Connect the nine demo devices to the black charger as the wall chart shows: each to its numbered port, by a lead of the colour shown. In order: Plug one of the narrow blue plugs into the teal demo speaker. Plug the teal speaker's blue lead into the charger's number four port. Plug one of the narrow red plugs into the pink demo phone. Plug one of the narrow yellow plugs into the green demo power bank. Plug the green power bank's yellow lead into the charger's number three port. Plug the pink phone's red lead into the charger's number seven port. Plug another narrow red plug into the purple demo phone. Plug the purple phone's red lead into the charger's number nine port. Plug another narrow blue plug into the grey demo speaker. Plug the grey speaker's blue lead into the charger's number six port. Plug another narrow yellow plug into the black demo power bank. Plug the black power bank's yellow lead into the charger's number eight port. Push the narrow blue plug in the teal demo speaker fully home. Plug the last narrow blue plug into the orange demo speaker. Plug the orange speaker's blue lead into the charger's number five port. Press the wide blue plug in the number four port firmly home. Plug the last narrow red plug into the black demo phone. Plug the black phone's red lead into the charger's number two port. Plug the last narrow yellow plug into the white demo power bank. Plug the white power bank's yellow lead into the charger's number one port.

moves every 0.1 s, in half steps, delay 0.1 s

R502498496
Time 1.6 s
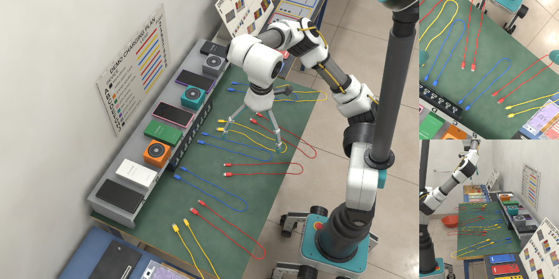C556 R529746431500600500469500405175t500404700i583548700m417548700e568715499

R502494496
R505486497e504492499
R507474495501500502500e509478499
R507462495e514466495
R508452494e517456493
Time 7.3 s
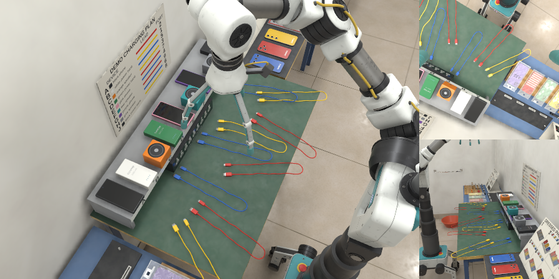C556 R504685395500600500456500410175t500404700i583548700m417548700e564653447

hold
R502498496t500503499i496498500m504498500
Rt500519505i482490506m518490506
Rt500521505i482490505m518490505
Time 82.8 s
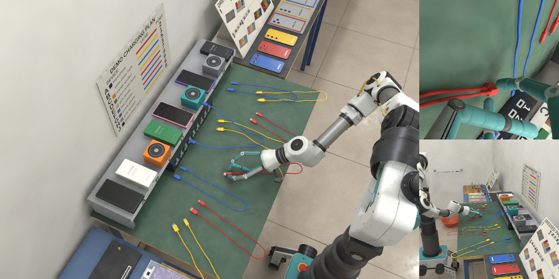C556 R515838445416554497446416498046t500553654i515508700m485508700e648766489

R502496499501498494500i500500499
R504496499502498492500
R504496499502498492500
R504496499502498492500
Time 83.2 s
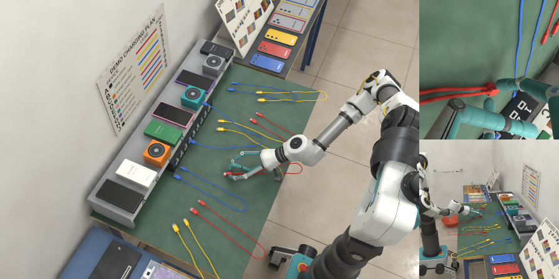C556 R515838445418558496443418497046t500553654i515508699m485508700e646764490

R504496499502498492500
R506500498500498493500
R509502499
hold
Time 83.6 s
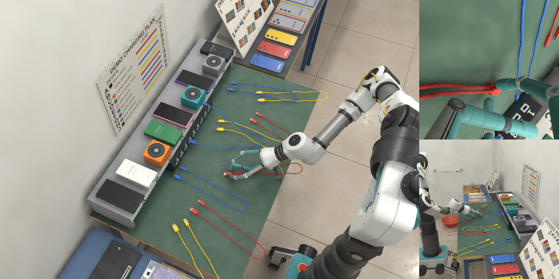C556 R516839446421561495439420496046t500553654i515508699m485509700e645762492

hold
hold
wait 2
R501498497502500499500
R502498496
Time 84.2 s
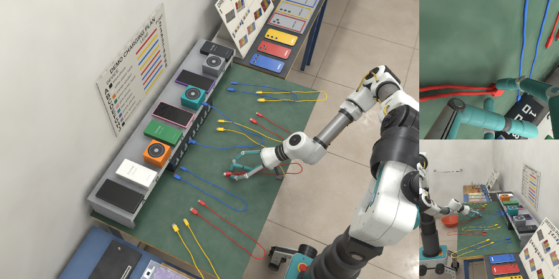C556 R517839446421561495439421496046t500553654i515508699m485509700e646762492

hold
R501498497500500500500
hold
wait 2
Ri496498500m505497499
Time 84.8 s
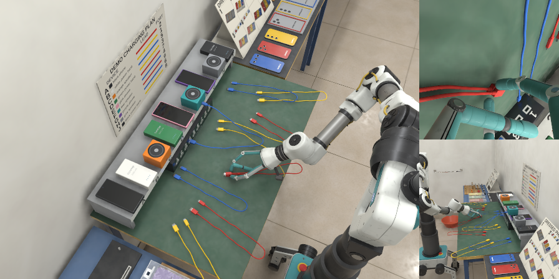C556 R517839446421561495439421496046t500553654i515508699m485509700e646762492

Ri494497499m507496498
Ri494497499m507496498
Ri493496497m507496497
Rm507497497
